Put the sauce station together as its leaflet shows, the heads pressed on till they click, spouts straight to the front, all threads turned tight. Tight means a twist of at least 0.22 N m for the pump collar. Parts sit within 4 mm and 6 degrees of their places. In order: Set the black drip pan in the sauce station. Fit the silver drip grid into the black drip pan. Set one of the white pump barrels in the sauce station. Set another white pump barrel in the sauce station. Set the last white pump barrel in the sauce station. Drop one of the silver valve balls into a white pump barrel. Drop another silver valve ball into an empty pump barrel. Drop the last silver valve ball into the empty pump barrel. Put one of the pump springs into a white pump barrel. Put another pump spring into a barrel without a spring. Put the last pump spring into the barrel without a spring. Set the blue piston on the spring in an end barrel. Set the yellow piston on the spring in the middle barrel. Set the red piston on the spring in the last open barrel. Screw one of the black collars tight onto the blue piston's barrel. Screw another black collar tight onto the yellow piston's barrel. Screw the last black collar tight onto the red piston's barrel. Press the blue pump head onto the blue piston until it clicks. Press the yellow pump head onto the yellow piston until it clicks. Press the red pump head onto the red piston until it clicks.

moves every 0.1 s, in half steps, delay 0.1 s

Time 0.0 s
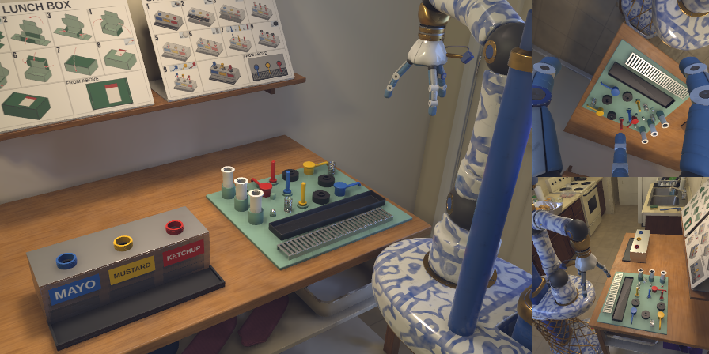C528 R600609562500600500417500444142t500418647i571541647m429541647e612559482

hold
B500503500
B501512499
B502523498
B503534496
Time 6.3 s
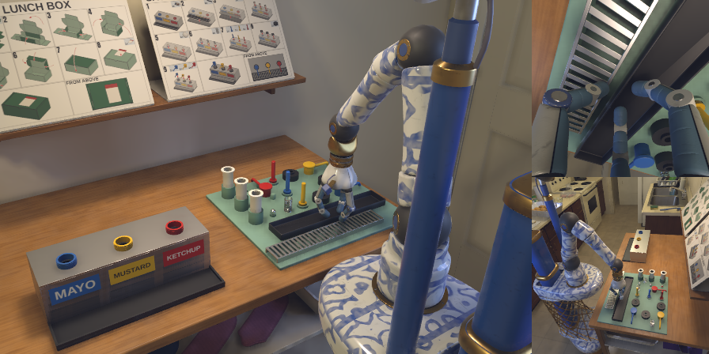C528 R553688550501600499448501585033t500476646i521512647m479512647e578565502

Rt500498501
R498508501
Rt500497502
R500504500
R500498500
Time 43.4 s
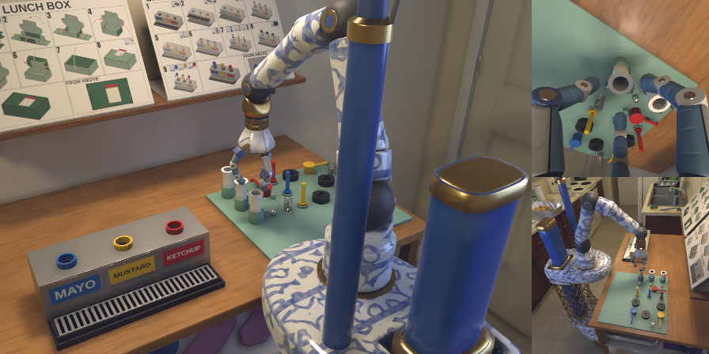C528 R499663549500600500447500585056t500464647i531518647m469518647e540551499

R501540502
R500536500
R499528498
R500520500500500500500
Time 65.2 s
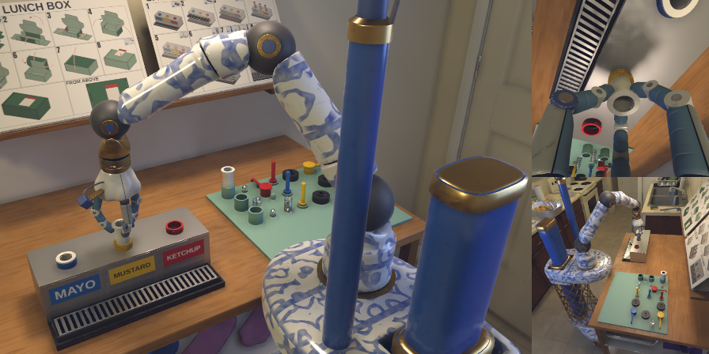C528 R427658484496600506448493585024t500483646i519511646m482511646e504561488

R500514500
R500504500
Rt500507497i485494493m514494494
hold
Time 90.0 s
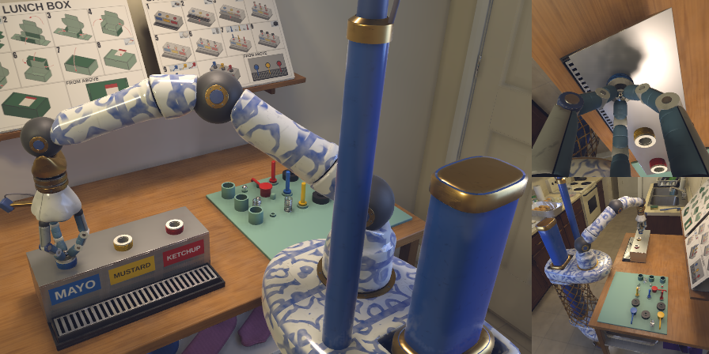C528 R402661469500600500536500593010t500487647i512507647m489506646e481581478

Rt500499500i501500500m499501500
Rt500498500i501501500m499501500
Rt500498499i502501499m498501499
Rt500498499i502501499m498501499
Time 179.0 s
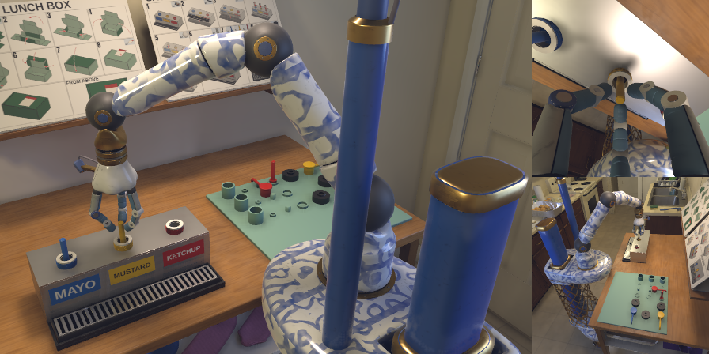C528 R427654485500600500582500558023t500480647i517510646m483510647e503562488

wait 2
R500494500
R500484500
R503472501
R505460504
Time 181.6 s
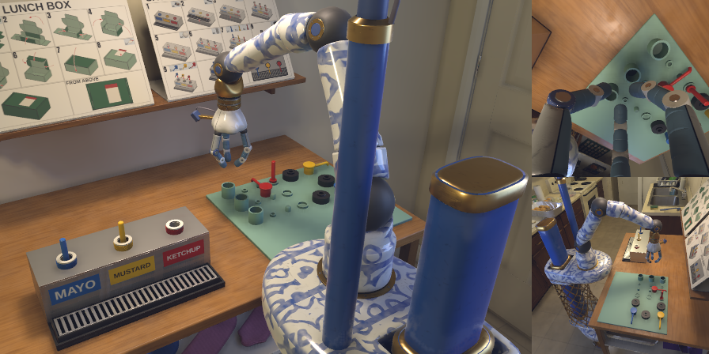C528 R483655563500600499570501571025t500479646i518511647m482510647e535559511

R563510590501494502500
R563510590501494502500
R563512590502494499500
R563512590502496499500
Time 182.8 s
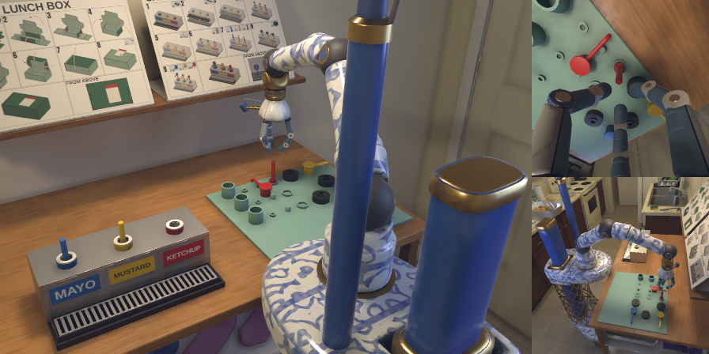C528 R511663603500600500564500577025t500479646i518511647m482511647e544578532

hold
R500506500
R502514499
R502528496501500502500
R502538496
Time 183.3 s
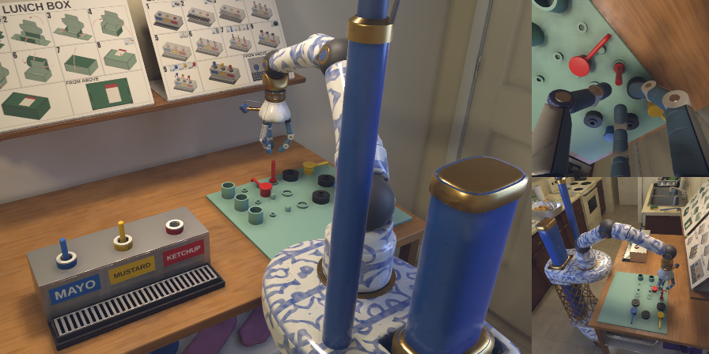C528 R511665603500600500564500577025t500479646i518511647m482511647e544579533

R502542496
R502538499
R500530500
R500520500
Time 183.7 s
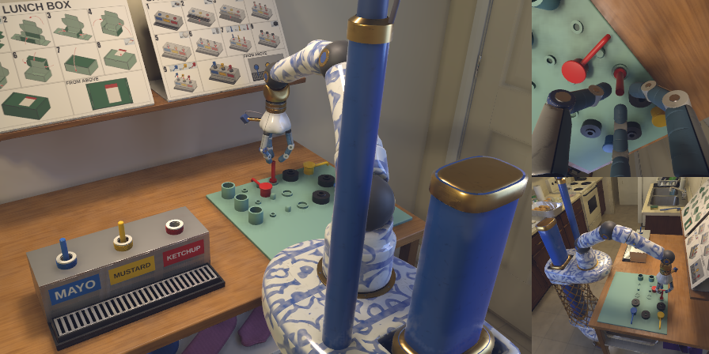C528 R512673603500600500564500577025t500479646i518511647m482511647e544581534

hold
R500502500
hold
hold
Rt500504500i496497500m505497500
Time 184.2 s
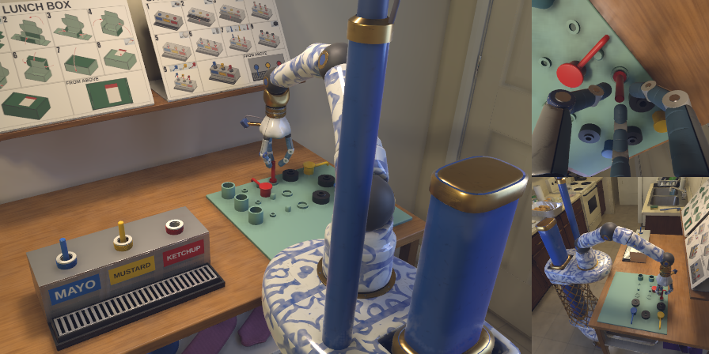C528 R512676603500600500564500577025t500479646i518511647m482511647e544582535

hold
Rt500504500i495497500m505497500
Rt500504501i495497500m505497500
Rt500504500i495497500m505497500
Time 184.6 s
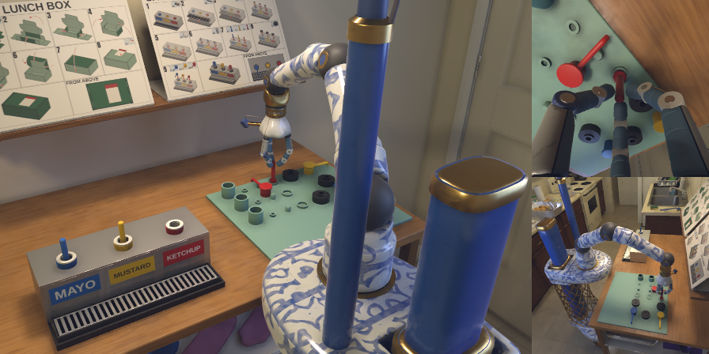C528 R512676603500600500564500577015t500484646i514508647m487508647e544582535

Rt500505500i495497500m505497500
Rt500506500i495497500
Rt500503498i495498497m505497497
Rt500506496i491495494m509494494
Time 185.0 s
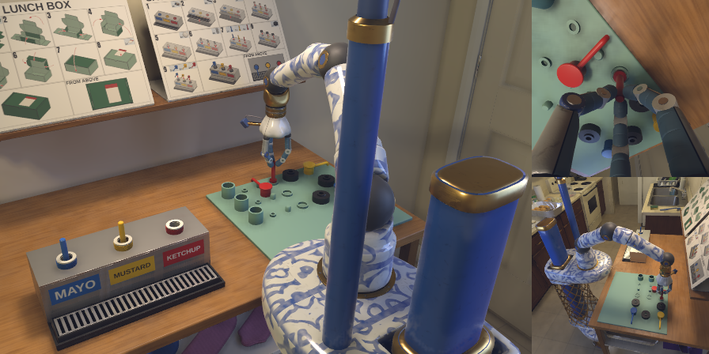C528 R512676603500600500564500577008t500487648i510506648m490506648e544582535

Rt500509494i488493491m513492491
R500494500i489494493m512494492
R500482500m511494493
R496466493t500508496
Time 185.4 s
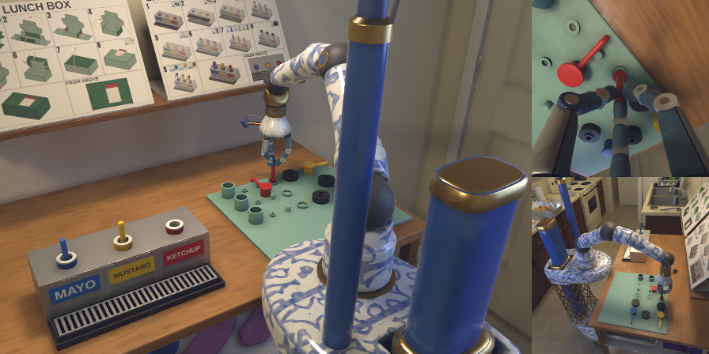C528 R512675603500600500564500577007t500487646i510506646m491505646e544582535

R489450481
R475444456
R462450429
R453458411
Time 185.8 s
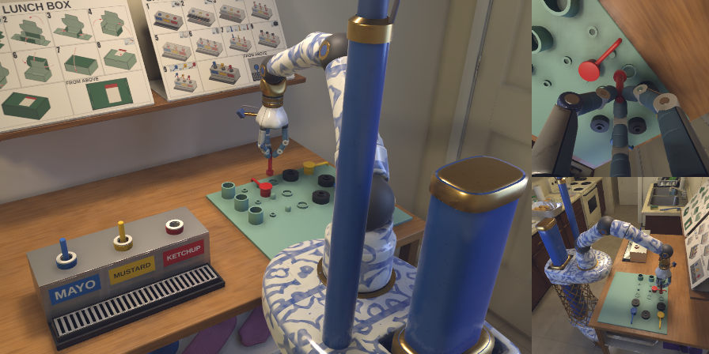C528 R508665597499600501564500577007t500487646i510506646m491505646e543575530

R449468406e493448447
R447474403
R447476403497500499500
R446474401
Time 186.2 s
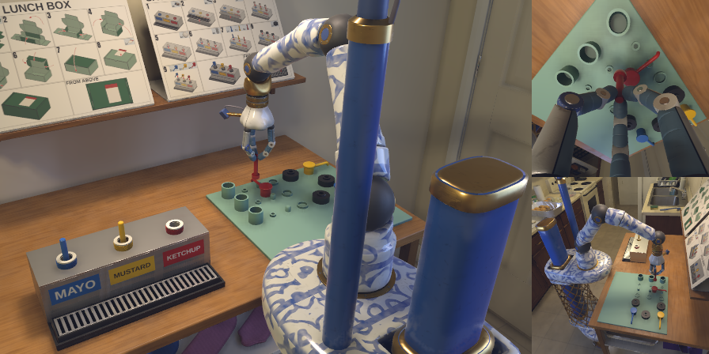C528 R497659577500600501564499577007t500487646i509506646m491505646e541563518

R447474403
R447474403
R447476403i490493494
R447476403
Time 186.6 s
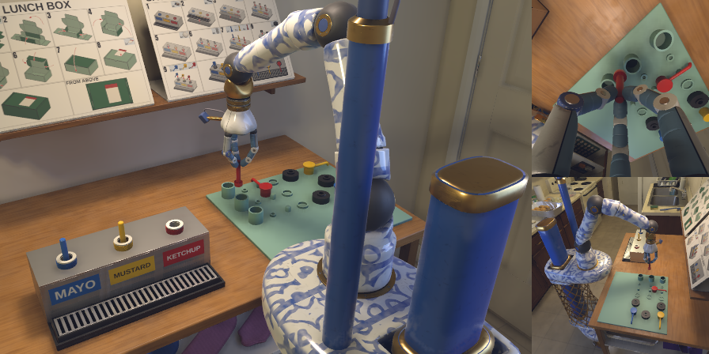C528 R486653557500600501564500577007t500487646i510506646m491505646e538555506

R448476405
R448474405
R447474403e493486464
R447476403
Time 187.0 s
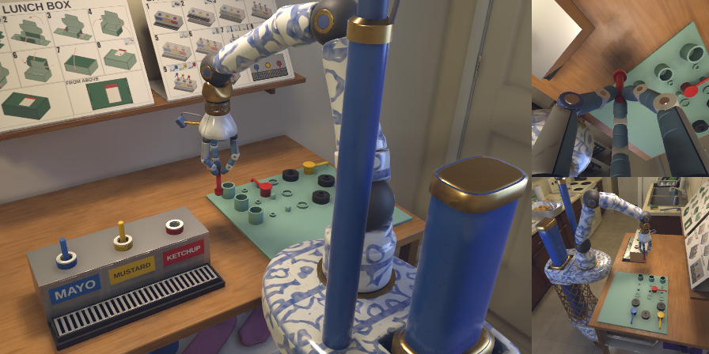C528 R474648536500600501564500577007t500487646i510505646m491505646e535550495

R448476405
R447476403
R448474405
R451480413
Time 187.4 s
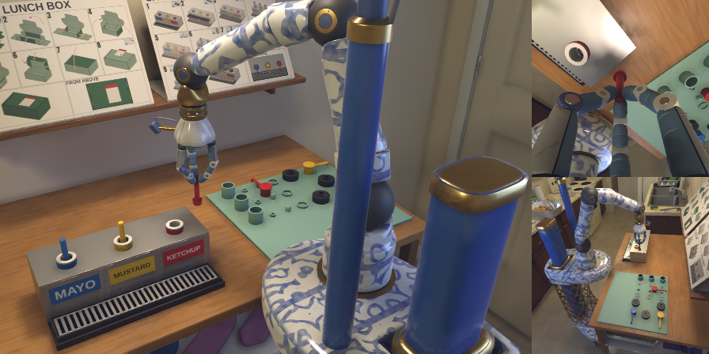C528 R463643516500600501564500577007t500487646i510505646m491505646e533548488

R456488424
R469500446
R483510468
R494512487
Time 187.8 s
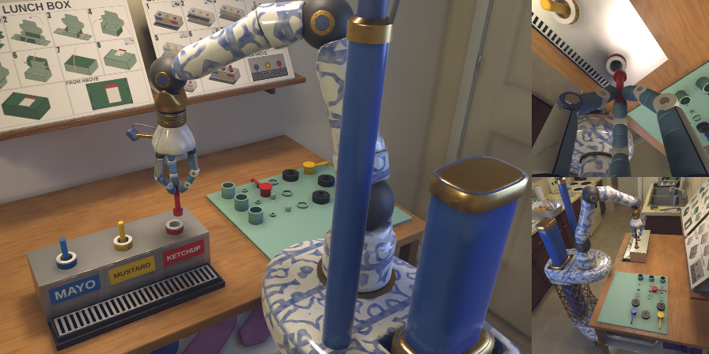C528 R455641502500600500564500577007t500487646i510505646m491505646e529548485

R498508497
R500502500
hold
hold
hold
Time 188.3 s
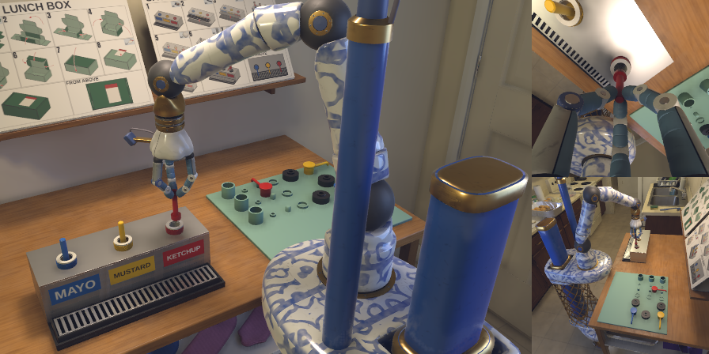C528 R454643501500600500564500577007t500487646i510505646m491505646e528549485

R503502501500500507500
R506504498502500513500
R511506498503500522500
R512508499505500528500
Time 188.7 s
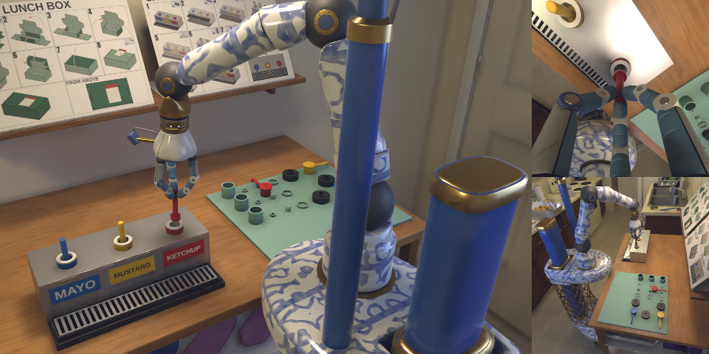C528 R455643500493600501564504577007t500487646i510505646m491505646e530548483

R512508499505500525500
R510508501503500519500
R506508501
R506510501501500504500
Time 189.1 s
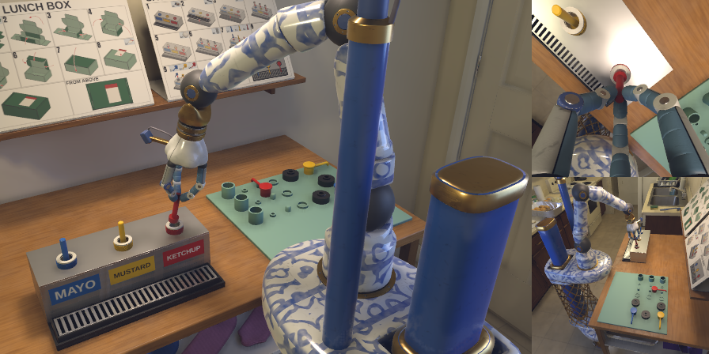C528 R456645500476597504563512577007t500487646i510505646m491505646e538545475

R504510499
R506508498
R506506498
R504506499
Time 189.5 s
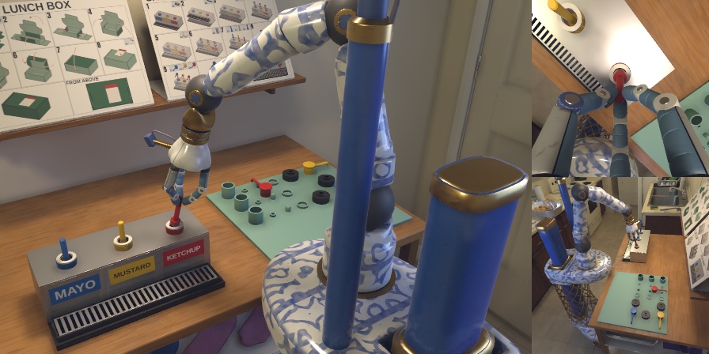C528 R457647500476597504563513577007t500487646i510505646m491505646e538544474

R503508501
R500510500498500497500
R488508501497500485500
R478506503495500472500
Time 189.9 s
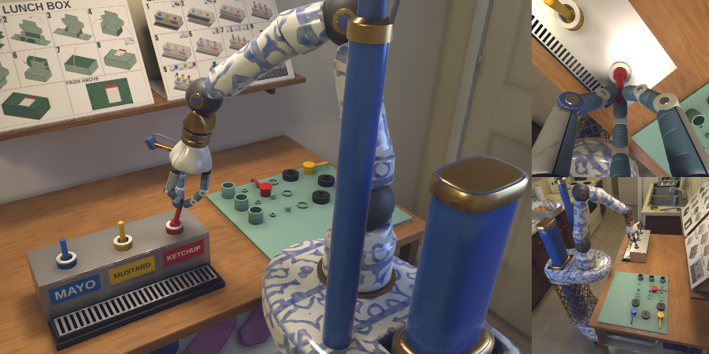C528 R458649500477597503563512577007t500487646i510505646m491505646e538545475

R472508505495500467500
R475512505494500470500e438534566
R485518503497500481500
R494520502
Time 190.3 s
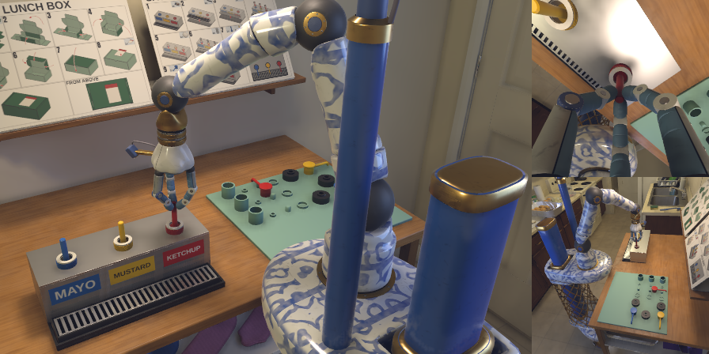C528 R453651501499600499564501577007t500487646i510505646m491505646e526550488

R500514500
R502504499501500502500
hold
hold
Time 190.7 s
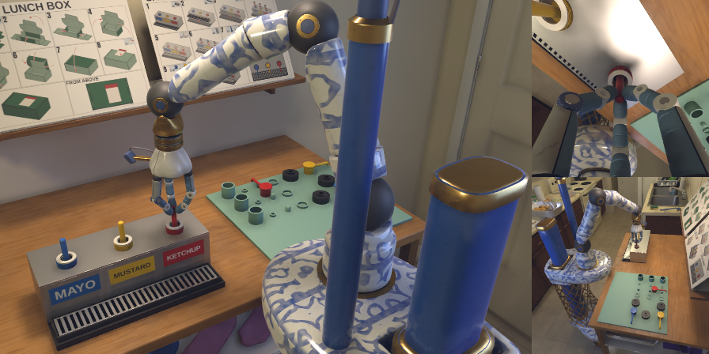C528 R453654501500600499564500577007t500487646i510505646m491505646e523552491

Rt500504498i495496497m506497497
Rt500501500i499500500m501500500
R500500500t500499500i501501500m499500500
Rt500499500i501501500m499501500
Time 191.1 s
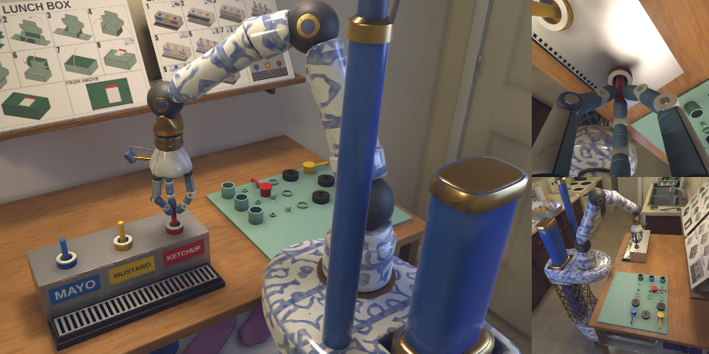C528 R453654501500600499564500577009t500486647i511506647m490506647e523552490

Rt500498499i502501499m498501499
Rt500497499i502501499m498501499
Rt500492500i508504500m492505500
Rt500487500i512507500m487507500
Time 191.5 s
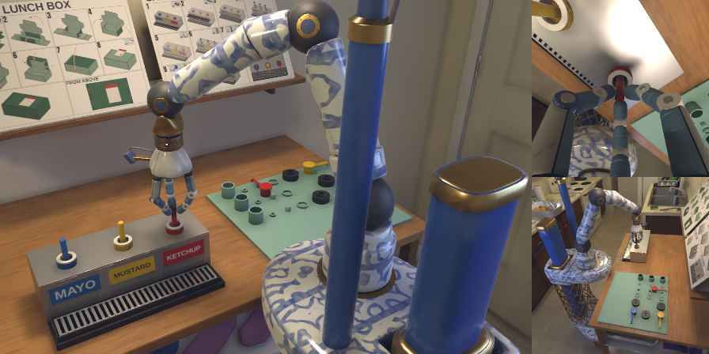C528 R453654501500600499564500577014t500483646i513507646m488507646e523552490

Rt500484501i515509501m484509501
Rt500482500i516510500m484509500
Ri513508500m487508500
Rm492505500
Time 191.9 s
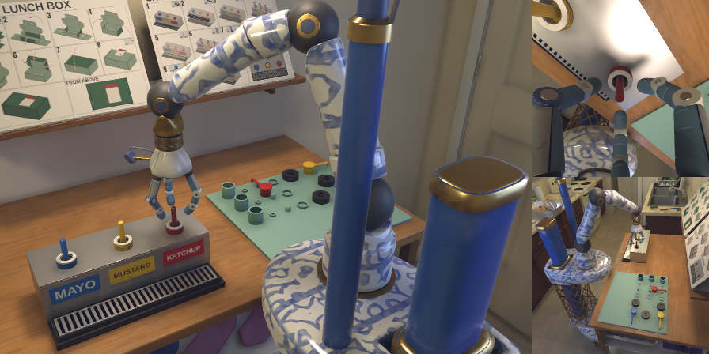C528 R453654501500600499564500577054t500463647i530517647m470517647e523552490

Rt500498500
hold
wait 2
R500494500
R500484500
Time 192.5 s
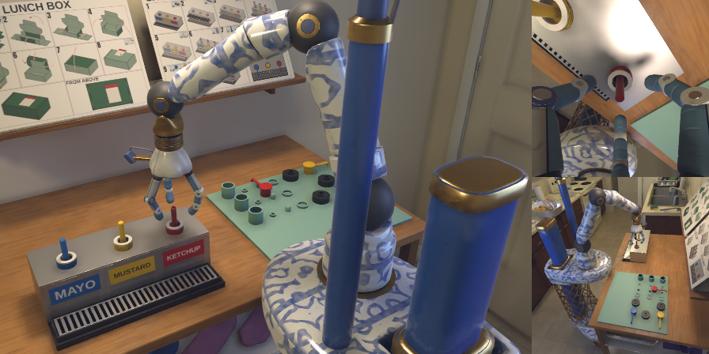C528 R453654501500600499564500577066t500459646i536521646m465520647e523552490

R503470501
R506456506
R518456519500498500500
R535468537500492500500
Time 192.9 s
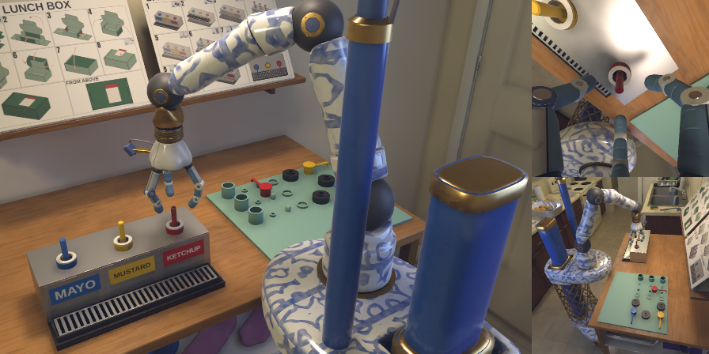C528 R453648501500600499564501577066t500459646i536521646m465520647e526550488

R552488556500482500500
R566506569502466499500
R573518576501452497500
R574524578499440498500
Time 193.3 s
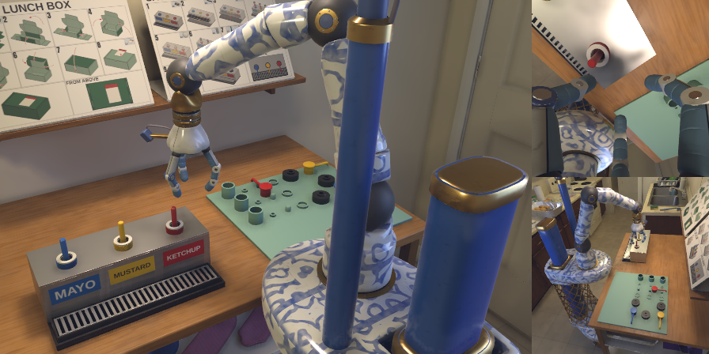C528 R463644512500600500553501585066t500459646i536521646m465520647e533548486

R574524578500434500500
R574524578503432501500e532502522
R574524578502432499500
R575524580502432499500
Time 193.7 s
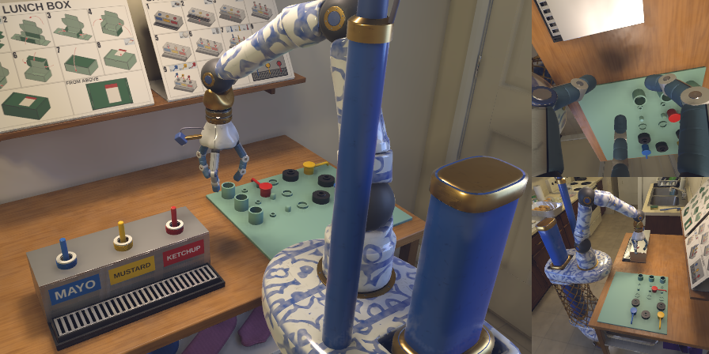C528 R479650528500600500510500599066t500459646i536521646m465521647e539548490

R574524578500432500500
R573524576500432500500
R574524578502432499500
R574524578503432501500
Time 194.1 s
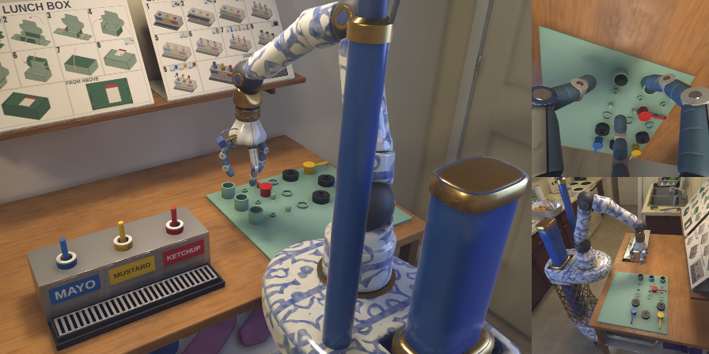C528 R495655545500600499462501592066t500459646i536521646m465521647e545550497

R573522576503432501500e546524546
R573522576502432499500
R572522579502432499500
R572524579502432499500
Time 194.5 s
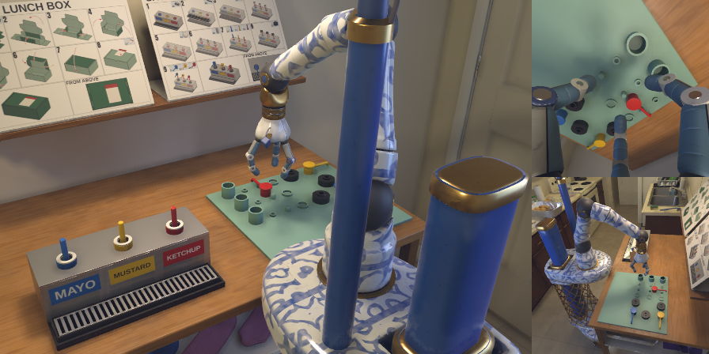C528 R511660561500600499422500563066t500459646i536521646m465521647e555555507

R574524578502434499500
R574524578502434499500
R572524579503432501500
R572524579503432501500e553558544
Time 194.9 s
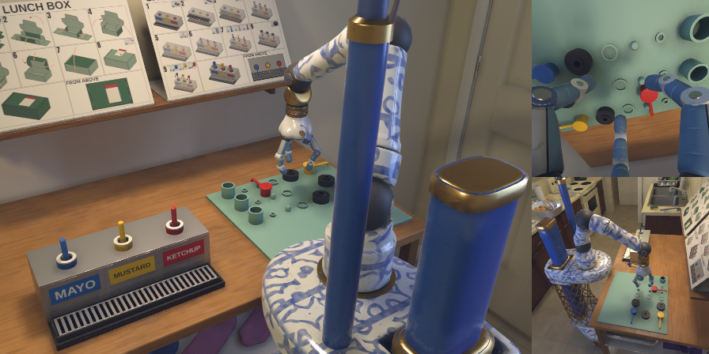C528 R527665578500600499402500519066t500459646i536521646m465521647e565564518

R574524578502438499500e550562541
R574524578502450499500
R565524572502466499500
R556528561502480499500
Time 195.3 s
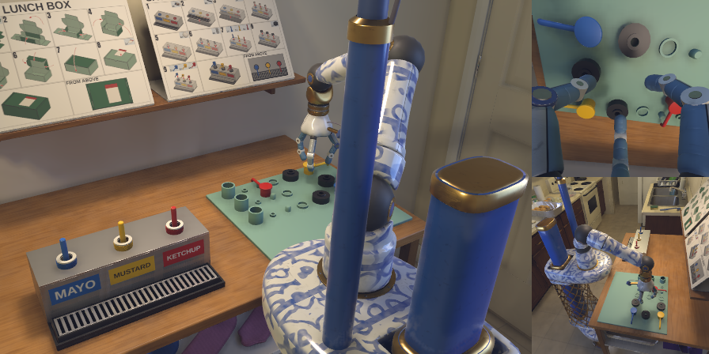C528 R543670594500600499403499475066t500459646i536521646m465521647e575577527

R540528545502490499500
R521524524
R507516510
hold
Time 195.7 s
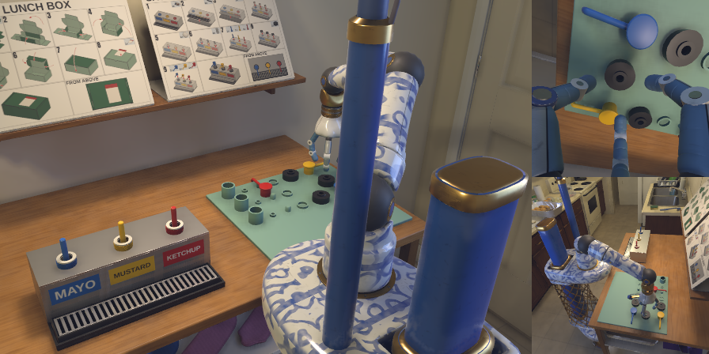C528 R552676604500600499406500466066t500459646i536521646m465521647e578586532

R498502501
hold
hold
R499506498500504500500
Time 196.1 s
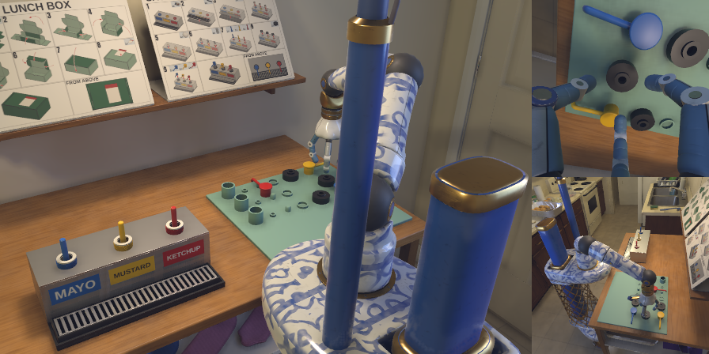C528 R552677604500600500406500466066t500459646i536521646m465521647e578586533

R501514497500508500500
R501528494501516502500
R503538493501520502500
R501542494500516500500
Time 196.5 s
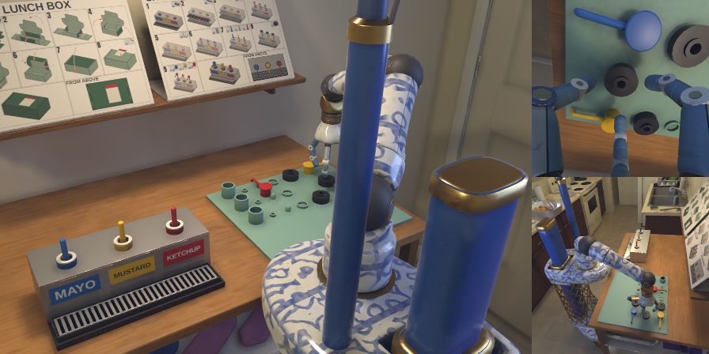C528 R552682603500600500404500474066t500459646i536521646m465521647e578587533

R501538497
R500530500
R500520500
R500510500
